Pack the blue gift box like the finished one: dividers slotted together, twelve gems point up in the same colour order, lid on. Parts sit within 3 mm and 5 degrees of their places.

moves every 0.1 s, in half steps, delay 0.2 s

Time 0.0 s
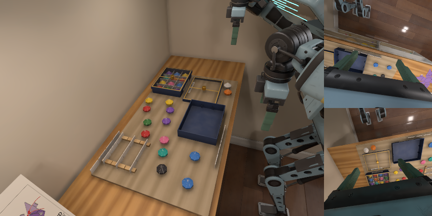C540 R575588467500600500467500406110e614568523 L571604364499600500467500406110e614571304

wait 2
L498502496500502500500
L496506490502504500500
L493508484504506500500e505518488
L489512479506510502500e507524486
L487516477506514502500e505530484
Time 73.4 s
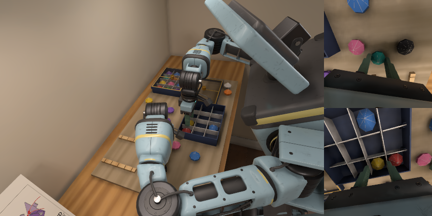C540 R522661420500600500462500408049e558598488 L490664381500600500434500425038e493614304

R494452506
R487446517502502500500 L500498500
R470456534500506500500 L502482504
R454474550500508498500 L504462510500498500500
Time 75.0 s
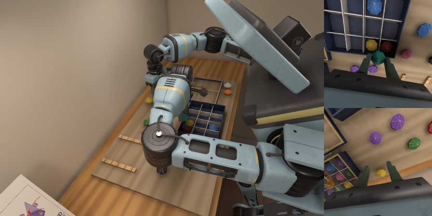C540 R486649460501600499441500419049e558597488 L516650418500600499454499411038e494605345

R472504531500506500500 L530506543500492500500
R483500517 L517504523500496500500
R490500506 L508502510
R498500502502500502500
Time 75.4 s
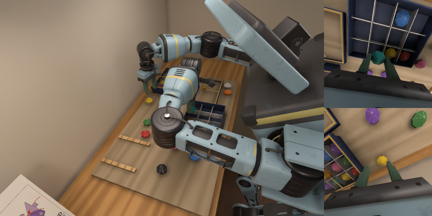C540 R477650470501600499437500422049e553599481 L525651431500600499462500407038e500605359

hold
R500500500
hold
hold
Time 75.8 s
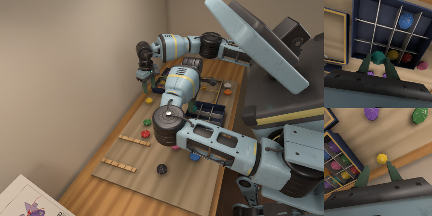C540 R476650471500600500437500422049e553599481 L526651432500600500463500407038e500605360

hold
L500508498
L502520498
L502528498
L502530498
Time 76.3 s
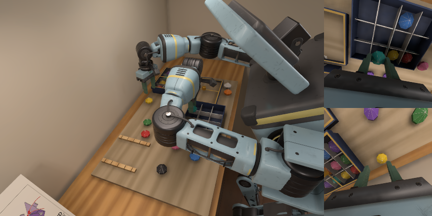C540 R476650471500600500437500422049e552599481 L526653432500600500462500407038e500606360

L500522500
L500514500
hold
L500502500
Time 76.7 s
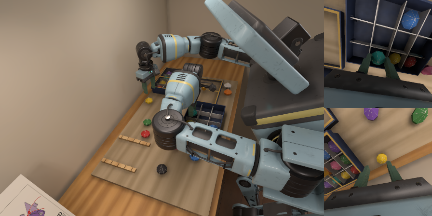C540 R476650471500600500437500422049e552599481 L526658432500600500463500407038e500609360

hold
hold
L500500500500500500511
hold
hold
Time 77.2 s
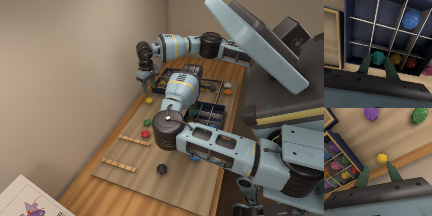C540 R476650471500600500437500422049e552599481 L526659432500600500462500407038e500609360

hold
R500498498 L500496500
R504494496500502500500 L500482500e500482500
R509490490500504500500 L500466496500502500500
R517490483500506500500 L499470484500508502500
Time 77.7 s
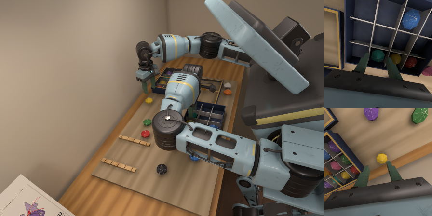C540 R476650471500600500437500423049e552599481 L526658432500600500462500407049e500609360

R525492477500510500500 L498482468500514500500
R530500468500512500500 L495492446500524500500
R536504464500514500500 L492496428500534500500
R538508460498516500500 L494500420500538500500
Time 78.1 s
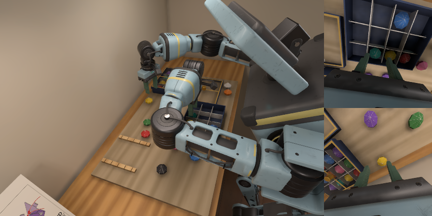C540 R481648467500600501432500427049e556598485 L526652427500600500455500411049e497605354

R538510460498516500500 L494502418500538498500
R538514462500514498500e515494515 L494500420500536498500
R536516464500514498500 L494500422500536500500
R536516464500514500500 L496500420500538500500
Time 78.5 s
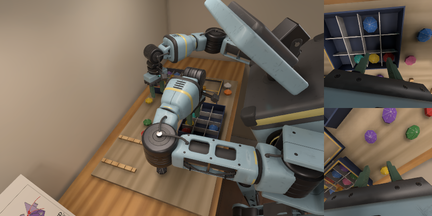C540 R488650459499600500425500434049e559597489 L525652412500600501434500425049e493607341

R536518464498514500500 L496500420498538500500e494498424
R532516468498512500500 L494500420498538500500
R527516473500510498500 L492500422500536500500
R521512477500508498500 L494500428500532498500
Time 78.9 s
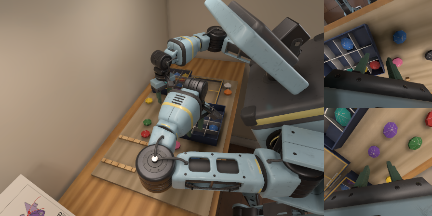C540 R496654451500600500418500443049e561597492 L524652394500600501415500447049e491608324

R517510483500508500500 L495502436498530500500
R511506489 L496510456498522500500
R506504494 L499518474500512500500
R502502498 L499514488500506500500
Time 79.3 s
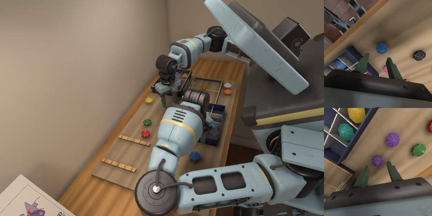C540 R501656446500600500414500449049e562598493 L522653378500600501405500470049e492609308

hold
hold
R500500500500502500500
hold
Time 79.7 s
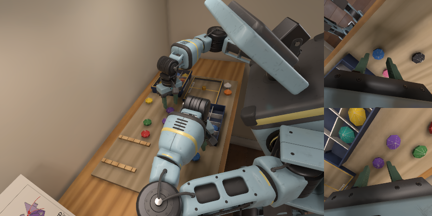C540 R502657445500600500414500449049e562598493 L522655374500600500403500476049e493611303

hold
hold
R500508500 L500510502
R500520500 L498520502
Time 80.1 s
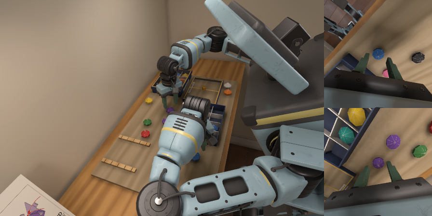C540 R502657445500600500414500450049e562598493 L522655374500600500403500476049e493611303

R498530502 L498530502
R498534502500502500500 L498536502
R498528500 L498530500
R500518500 L498520500
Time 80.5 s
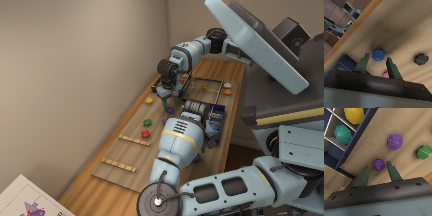C540 R502663445500600500413500450049e561601493 L522661375500600500403500476049e493615304

R500508500
hold
L500500500
hold
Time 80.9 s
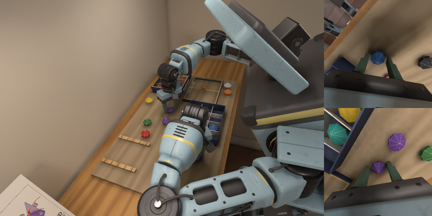C540 R502665445500600500413500451049e561602493 L521664375500600500403500476049e493616303

R500500500500500500488 L500500500500500500487
hold
hold
hold
R500498502 L500496502
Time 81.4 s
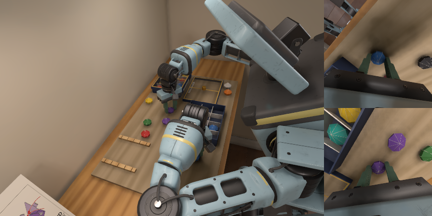C540 R502665445500600500413500451038e561602493 L521664375500600500403500476038e493616303

R502480504 L502480506500502500500
R508458510500502500500 L505460514500504500500
R525440527e529464523 L512442537500510500500e490462551
R542432544500504500500e548460538 L521436563500518500500e488456579
R553434557e560468547 L528450583500524500500e493464602
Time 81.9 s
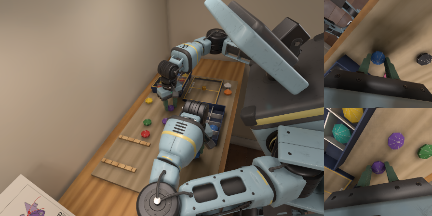C540 R503659447500600500413500451038e565598496 L522658377500600500402500479038e492612309

R559446563498504498500e568478549 L533470593500526500500e502476612
R565464569500506498500 L533488599500526500500
R568482573500506500500 L533500599500526500500
R570494575500506500500 L535504600500528500500
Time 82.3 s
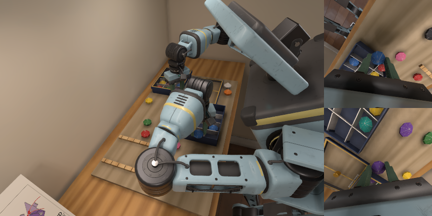C540 R513647458500600500412500453038e575593504 L528648393500600500400500494038e491606326

R570502575 L535506600502528500500
R570508575500504498500e590510536 L533508599502528500500
R568510573500506498500 L533510597502526500500
R563510567500506500500 L530510591502524500500
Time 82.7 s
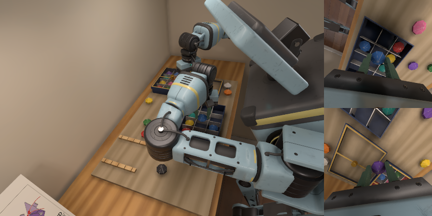C540 R531645476500600500410500457038e599595517 L536649418500600499402501518038e498606356

R555510557500504500500 L526508579502522502500e541494568
R538506540 L517506555502516502500
R523504523502502498500 L510502534502510500500
R508502510 L505502514
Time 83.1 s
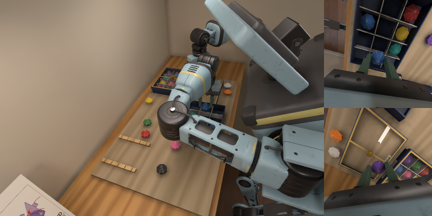C540 R543647489500600499408499460038e613598520 L542651435500600499406500534038e505606369

hold
hold
hold
R500500500
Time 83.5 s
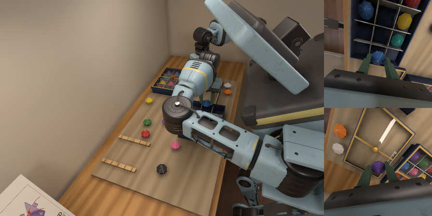C540 R546647492500600500408500461038e617599521 L544651440500600500407500538038e508606372

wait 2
L502510500
L502522498
L502530498
L502532500
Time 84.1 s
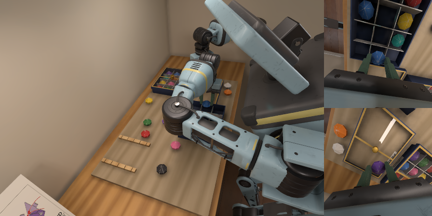C540 R546647492500600500408500461038e617599521 L544653440500600500407500538038e508607372

L502526500
L500514500
L500506500
hold
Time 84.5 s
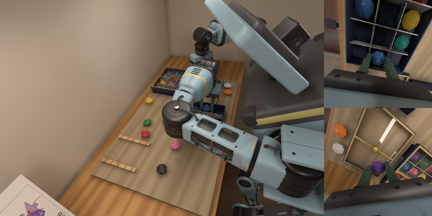C540 R546647492500600500408500461038e617599521 L544659440500600500407500538038e507610372

hold
hold
L500500500500500500511
hold
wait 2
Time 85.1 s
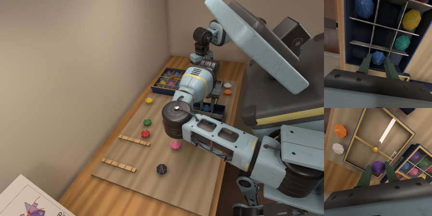C540 R546647492500600500408500461038e617599521 L544659440500600500407500538038e507611372

L500490500
L500472500
L490466498500502500500
L474474495
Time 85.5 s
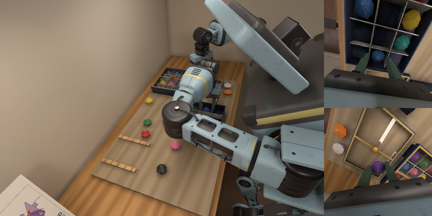C540 R546647492500600500408500461038e617599521 L544658439500600500407500538049e507610372

L450484492500504500500
L421494488500506500500e476492465
R498494490 L403502483500508500500
R493486472 L397504481500508500500
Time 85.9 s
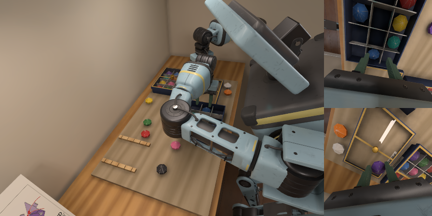C540 R546647492500600500408500461038e617599521 L538652439500600500408500539049e506608369

R485486447 L397504483500508500500
R478494421 L399506483500508502500
R473506405e431478483 L399508483500508502500
R473514401e425478478 L397506483500508500500
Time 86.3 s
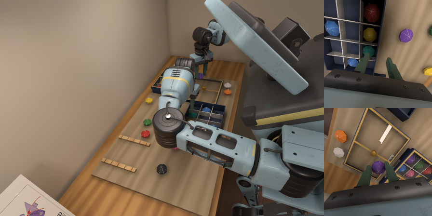C540 R543645484500600500408500461038e609597519 L513653434501600500411501546049e499608358

R475518403e425488476 L399506483500508500500
R475524403e420492470 L399506483500508502500
R476522409e424490466 L405504485500508502500
R478520417 L415504486500506502500
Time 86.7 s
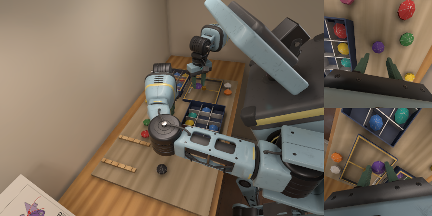C540 R538648465501600501408501461038e596594515 L494654431501600500414501550049e497609354

R483516435 L433504489500504502500
R488510459 L458502494500504502500
R495506478 L478500497
R500502492
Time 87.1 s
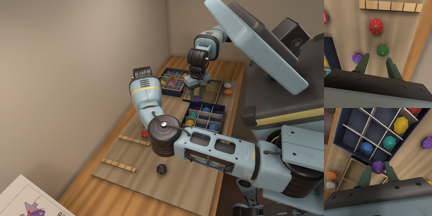C540 R534652447501600501408501461038e580593507 L475655427501600500416501555049e497609354

hold
L500500500
hold
hold
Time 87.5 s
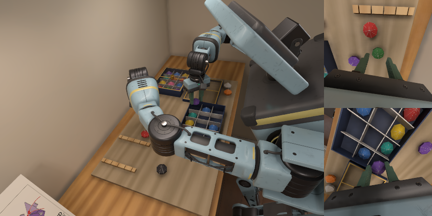C540 R533653444500600500408500461038e578593506 L472655427500600500417500555049e497609354

R502510500 L500510500
R502520500498498500500 L500520500
R502530500 L500530500
R502532500 L500534500500498500500e498512500
R500526500 L500530500e500508498
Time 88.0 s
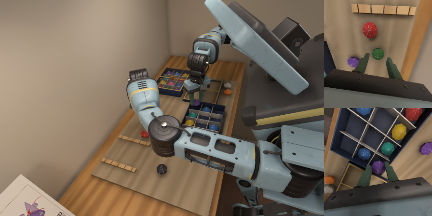C540 R533655444500600500408500461038e578595506 L472657427500600500417500555049e497610354

R500514500 L500518500
hold
hold
R500500500
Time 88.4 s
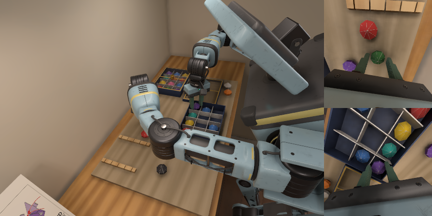C540 R533660444500600499408500460038e577597507 L472663427500600500416500555049e497612354

L500500500
R500500500500500500504 L500500500500500500488
hold
hold
hold
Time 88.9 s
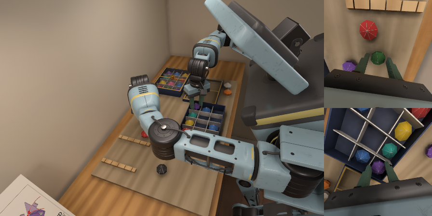C540 R533660444500600499408500460042e577597507 L472664427500600500416500555042e497613354

R500496500 L500498500
R500480500 L504482500
R500458502 L510462496500498500500
R505440516500494502500e520466503 L531446484500496500497
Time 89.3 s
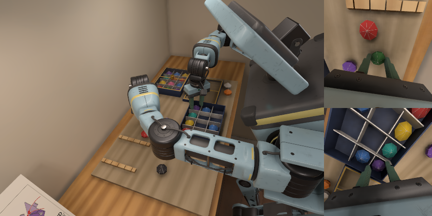C540 R533660444501600499408500460042e578597507 L472663427500600500416500555038e497612354

R510434536502486500500 L553438475500494498496
R517450563500476500500 L571448468500494498508
R522474585500468500500 L582466464500492498500e488482453
R525492595500464500500 L590484464500492498500
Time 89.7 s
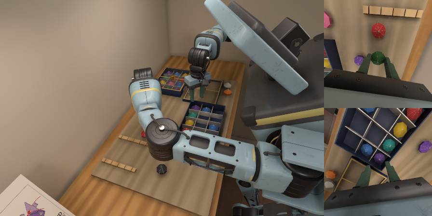C540 R535647449500600500411500454042e586592510 L481651423500600500414500552037e495607347

R525500593502464500500 L592496459500492498500
R525506593502464500500 L592506457498490498500
R525506595502462500500 L592506459498490498500
R527508597500462500500 L592510459498492498500e495504480
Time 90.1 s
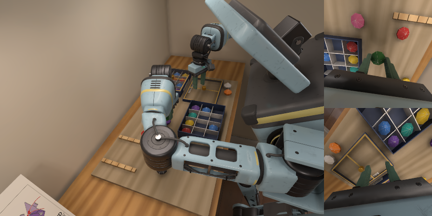C540 R540645467500600499425499434042e599595517 L498648416500600501412499547038e493606339

R525508593500464500500e565518511 L590510460500492498500e497498486
R522506585502466500500e556510507 L582508464500492498500
R518504573502470500500 L569506471500494498500
R513506551502480498500 L547508480498496498500
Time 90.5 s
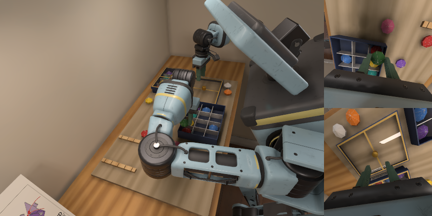C540 R545647488500600499446499416042e615601521 L517650407499600500409499541038e492607335

R508504532502488500500 L527504487
L512502493500498498500
R500500502 L504500498
hold
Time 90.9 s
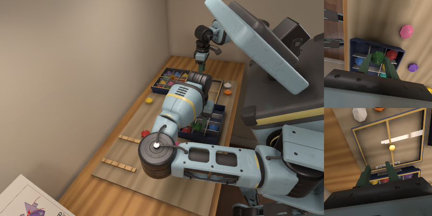C540 R548648500500600500461500408042e622603521 L528651402500600500408500538038e492607335

hold
hold
L500510500
L498520500
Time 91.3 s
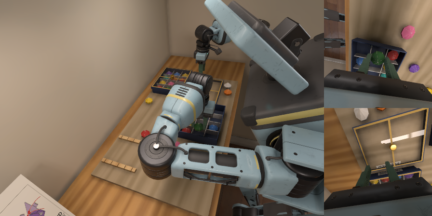C540 R548648501500600500461500408042e622603521 L529651402500600500407500538038e492607335

L498530500500502500500
L500532500
L500524500
L500514500
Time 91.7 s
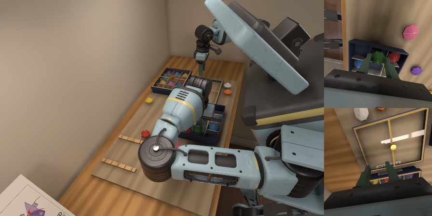C540 R548648501500600500461500408042e622603521 L529657402500600500408500538038e492611335

L500508500
hold
hold
hold
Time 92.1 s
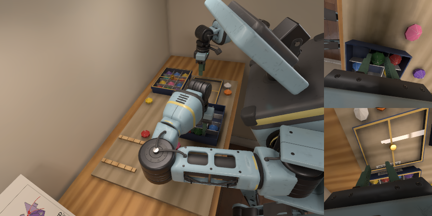C540 R548648501500600500461500408042e622603521 L529659402500600500408500538038e492612335

L500500500500500502511
hold
hold
hold
L500490500
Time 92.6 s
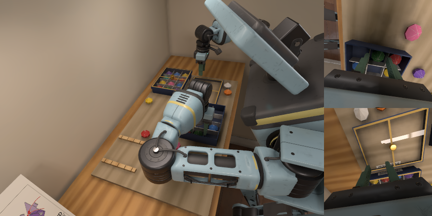C540 R548648501500600500461500408042e622603521 L529659402500600500408499539049e492612335

L500472500
L492468500500498500500
L478474503500492498500
L452486506500486500500
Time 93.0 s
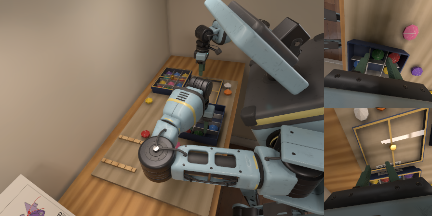C540 R548648501500600500461500408042e622603521 L528655402499600500408499538049e492610335

R500500500 L426496510500480500500
L408502511500474500500e497500476
L402504511500472500500e499494484
L400506511500472502500
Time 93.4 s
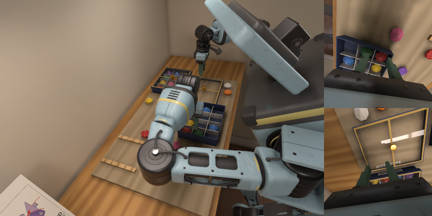C540 R548648501500600500461500408042e622603521 L513653404500600500403500524049e491609330

L400508511500470502500
L402510511500470500500
L401506513500472502500
L407506513500474502500
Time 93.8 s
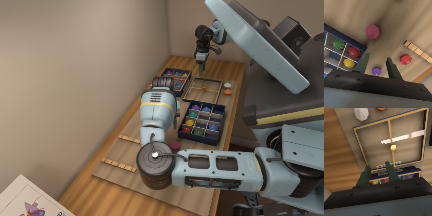C540 R549648501500600500461500408042e622602521 L494654406501600500400501504049e491609329

L418506510500476502500
L438504507500482502500
L460502506500490502500
L478502503500494502500e500492508
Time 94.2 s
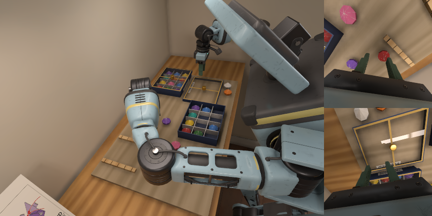C540 R548648501500600500461500408042e622602521 L473655408500600500401500484049e492610334

hold
hold
hold
hold
